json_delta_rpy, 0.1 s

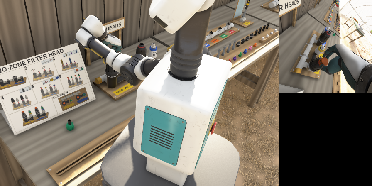R 489 -531 213, 0 1 -100, -48 -88 -1, 26, tips 16 27 124, 24 67 125, 7 69 125, -10 41 57, -22 41 51. Base. Camera -120 497 987, 30 -70 -65, -89 -44 6

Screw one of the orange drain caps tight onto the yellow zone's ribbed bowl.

{"arm": {"position": {"x": -0.3, "y": -0.4, "z": -0.1}, "rotation": {"roll": 0.0, "pitch": 0.0, "yaw": -4.2}, "grip": 0.11}}
